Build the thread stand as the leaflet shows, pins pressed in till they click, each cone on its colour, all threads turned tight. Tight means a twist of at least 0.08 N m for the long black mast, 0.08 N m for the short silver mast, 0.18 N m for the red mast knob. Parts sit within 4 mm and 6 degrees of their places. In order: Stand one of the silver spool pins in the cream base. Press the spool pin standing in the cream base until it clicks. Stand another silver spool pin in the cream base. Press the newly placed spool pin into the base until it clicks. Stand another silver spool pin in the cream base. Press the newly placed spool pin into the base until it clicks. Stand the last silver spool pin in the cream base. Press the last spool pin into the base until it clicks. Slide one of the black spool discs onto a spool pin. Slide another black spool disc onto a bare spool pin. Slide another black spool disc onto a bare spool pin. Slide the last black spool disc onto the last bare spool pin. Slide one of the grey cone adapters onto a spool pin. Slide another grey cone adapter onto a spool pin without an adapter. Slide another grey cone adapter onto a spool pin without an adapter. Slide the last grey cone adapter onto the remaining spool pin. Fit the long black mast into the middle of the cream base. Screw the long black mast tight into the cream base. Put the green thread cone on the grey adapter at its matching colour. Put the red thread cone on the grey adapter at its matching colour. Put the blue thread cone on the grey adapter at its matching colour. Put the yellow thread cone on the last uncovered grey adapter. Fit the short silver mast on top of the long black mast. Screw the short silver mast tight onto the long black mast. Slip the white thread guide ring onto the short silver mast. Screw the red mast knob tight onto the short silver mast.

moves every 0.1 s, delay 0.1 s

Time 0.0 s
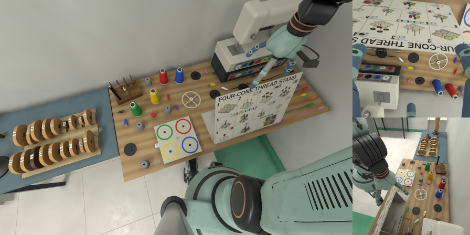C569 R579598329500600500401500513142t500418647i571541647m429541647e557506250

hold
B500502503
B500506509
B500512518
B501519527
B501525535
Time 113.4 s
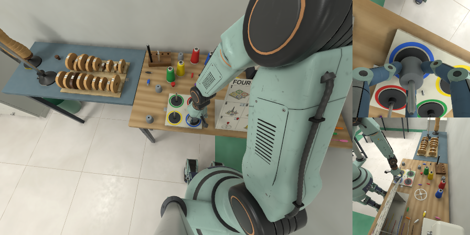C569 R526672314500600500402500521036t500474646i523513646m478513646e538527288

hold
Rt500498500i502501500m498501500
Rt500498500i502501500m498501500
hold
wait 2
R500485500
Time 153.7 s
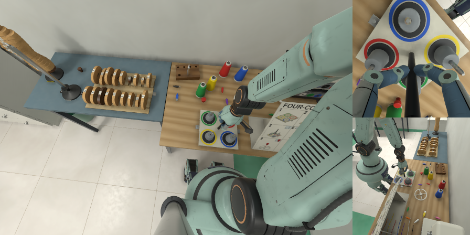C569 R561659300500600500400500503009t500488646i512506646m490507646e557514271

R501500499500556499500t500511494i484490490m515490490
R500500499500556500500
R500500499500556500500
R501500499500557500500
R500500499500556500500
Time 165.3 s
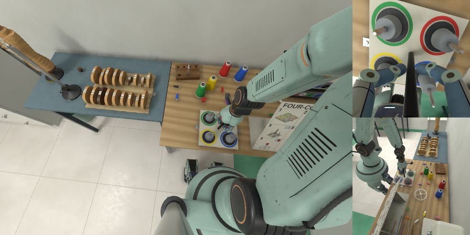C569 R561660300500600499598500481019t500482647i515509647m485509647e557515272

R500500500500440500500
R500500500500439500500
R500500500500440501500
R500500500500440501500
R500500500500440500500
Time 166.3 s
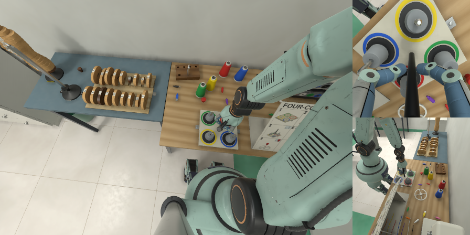C569 R561660300500600500465500594019t500482647i515509647m485509647e557515272

R500500500499439500500
R500500500500439501500
R500500500500440501500
R500500500500441500500
R500500500500439500500
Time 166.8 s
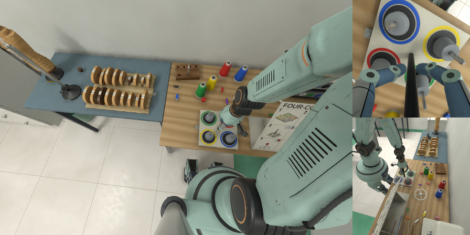C569 R560660300500600500400500497019t500482647i515509647m485509647e557515272

R500500500500439500500
R500500500500440500500
R500500500500439500500
R500500500500443501500t500506500i495497500m504498500
R500500500500464501500
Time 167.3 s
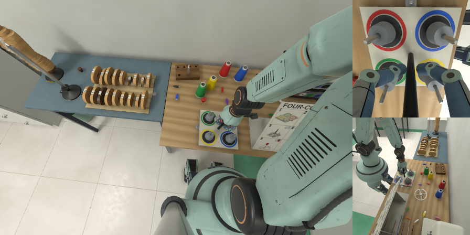C569 R560660300500600500450500414019t500483647i515509647m485509647e557515272

R501500500500488500500t500506500i495497500m504497500
Rt500500499i495497499m501500499
Rt500505497i495497497m505497497
Rt500511495i489493493m513493493
Rt500513494i487492492m515492492
Rm514492492
hold
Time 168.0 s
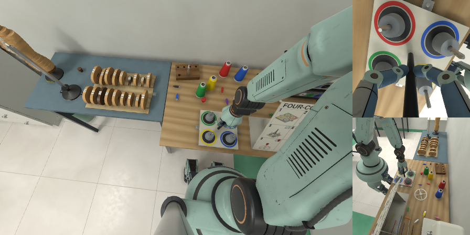C569 R561660300500600500468500405010t500487647i510506647m488507646e557515272

hold
R500500500500525500500
R500500500500550500500
R500500500500560500500t500512494i487492492m514490492
R500500500500560499500t500514493i485491490m516489490
R500500500500561499500t500515492i483490488m517488488
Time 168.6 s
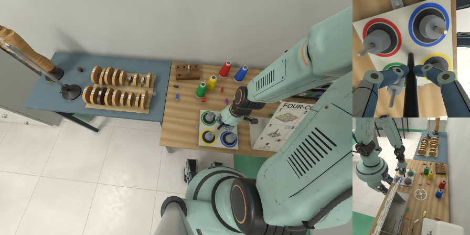C569 R561660300500600500415500447010t500487647i510506647m489507646e557515272

R500500500500560500500t500516492i482489488m518487488
R500500500500559500500
R500500500500560500500i482490488
R500500500500561500500
R501500500500561500500
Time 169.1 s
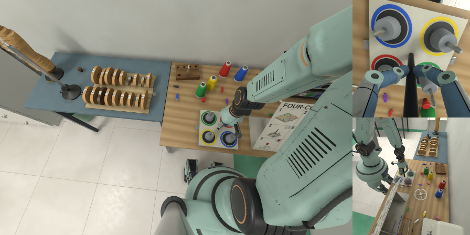C569 R560660300500600500415500553009t500488647i510506646m489507646e557515272

R501500500500561500500
R501500500500560500500
R501500500500561500500
R501500500500561500500
R501500500499559500500
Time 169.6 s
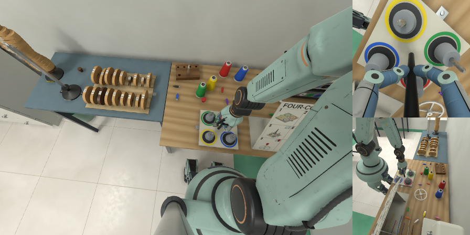C569 R561660300500600500513500599009t500488647i511506646m489507646e557515272

R501500500499560500500
R501500499500561499500
R501500499500560499500
R501500499500561500500m516486488
R501500499500561500500
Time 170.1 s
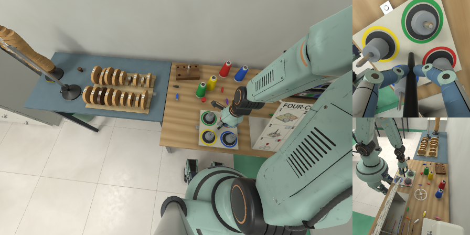C569 R561660300500600500595500532009t500488647i511506646m489507646e557515272

R501500499500561499500
R500500499500561499500
R500500499500561500500
R501500499500560500500
R500500499500560499500
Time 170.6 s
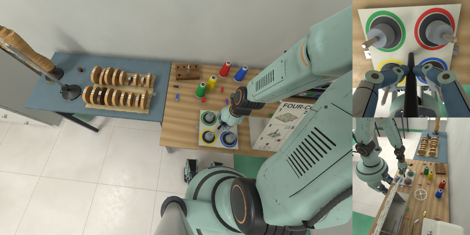C569 R561660300500600500569500427009t500487647i510506646m489507646e557515272

R500500499500555499500
R500500499500535500500
R500500499500514500500
Rt500514493i484492491m514488491
Rt500515492i482491489m516487489
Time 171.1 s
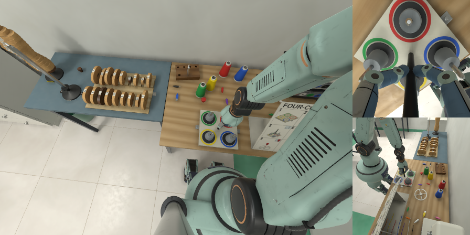C569 R561660300500600500511500401009t500487647i510506646m489507646e557515272

Rt500512494i486493492m513490492
Rt500504498i495497497m505496497
Rt500499500i501500500m499501500
R500500500t500497500i503502500m497502500
Rt500496500i504503500m496502500
hold
Rm499500500
Rt500499499
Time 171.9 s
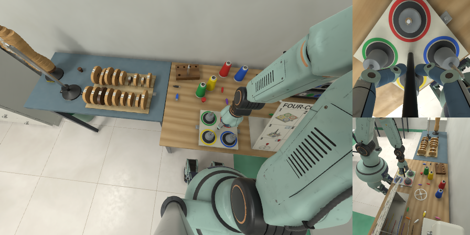C569 R561660300500600500511500401018t500482647i514508646m485509646e557515272

R500500500500496500500
R500500500500475500500m500501500
R500500500500452500500
R500500500499442501500
R500500500499440501500
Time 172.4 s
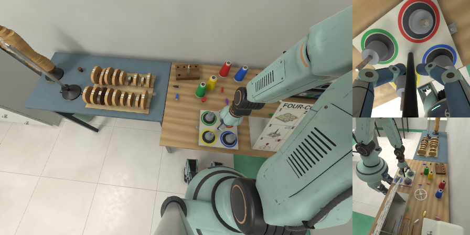C569 R561660300501600500546500411020t500482646i515509647m485509646e557515272

R500500500500440500500
R499500500501440500500
R499500500500439501500
R500500500500440501500
R500500500500439500500
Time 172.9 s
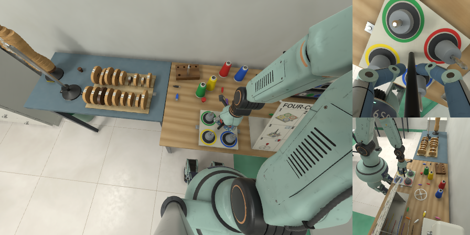C569 R560660300500600500600500502020t500482646i515509647m485509646e557515272

R500500500500440500500
R500500500500439500500
R500500500500440500500
R500500500500439500500
R500500500499439500500
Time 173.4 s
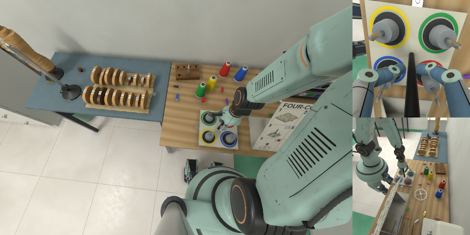C569 R560660300500600500542500591020t500482646i515509647m485509646e557515272

R500500500499439500500
R500500500500440501500
R500500500500439501500
R500500500500439500500
R500500500500439500500
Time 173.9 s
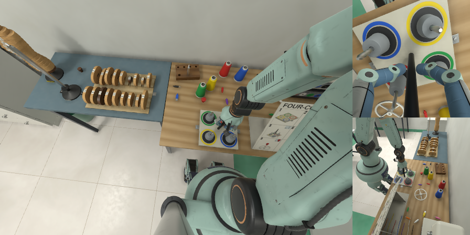C569 R560660300500600500435500576020t500482646i515509647m485509646e557515272

R500500500500439500500
R500500500500439500500
R500500500500440500500
R500500500500440500500
R500500500500439500500
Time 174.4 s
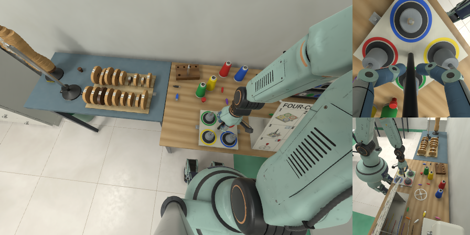C569 R560660300500600500403500475020t500482646i515509647m485509646e557515272

R500500500500440500500
R500500500500444501500t500504500i496497500m504497500
R500500500500465501500
R501500500500487500500t500505500i495497500m504497500
Rt500502500i495497500m504497500
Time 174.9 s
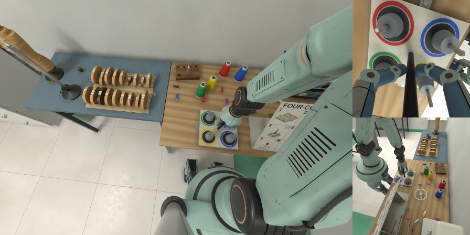C569 R560660300500600500466500406015t500484646i513507647m487508647e557515272

R500500500500500500500t500502499i496498498m503498498
Rt500508496i490494494m511494494
Rt500513493i483490489m517491489
Rt500515492i482489487m519490487
Rm518490488
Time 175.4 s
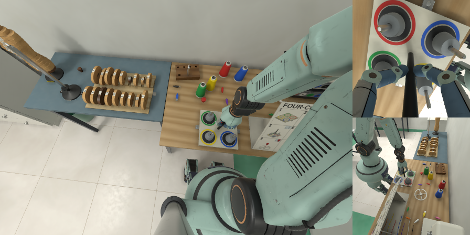C569 R560660300500600500468500405009t500486646i510506646m489506646e557515272

hold
hold
R500499500500525500500
R500499500500550500500
R500500500500560499500
R500500500500560499500
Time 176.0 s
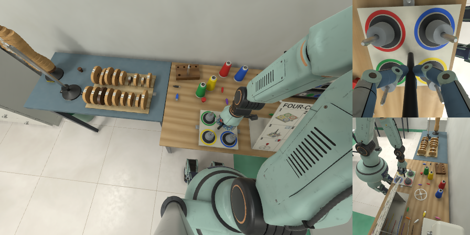C569 R560660300500600500428500430009t500486646i510506646m490507646e557515272

R500499500500560500500
R501499500500561500500
R501500500500560500500
R500500500500560500500
R501499499500561500500t500513493i482490488m516488489
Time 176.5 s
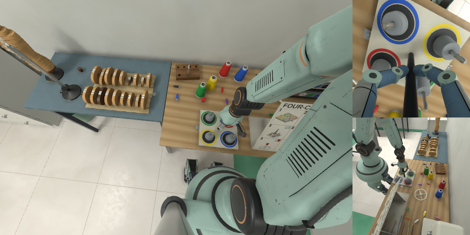C569 R560660300500600500410500544009t500487646i511506646m490507646e557515273

R501499499500560500500
R500500499500561500500
R500500499499561500500
R500499499499561500500
R500499499500559500500
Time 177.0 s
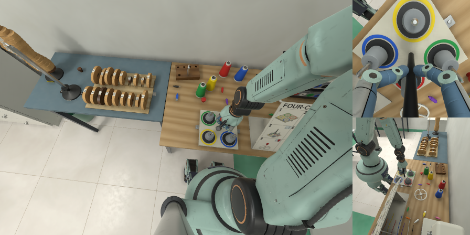C569 R560660300500600500490500599009t500487646i511506646m490507646e557515273

R500500499500561499500
R500500499500561499500
R500499499500561500500
R500499499500560500500
R500500499500560500500
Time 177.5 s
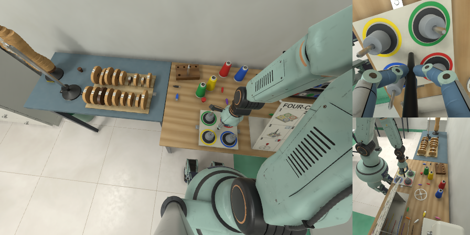C569 R560660300500600500585500552009t500487646i511506646m490507646e557515273

R499500499500561500500
R500499499500561500500
R500500499500561499500
R499500500500560499500
R499499500500560500500
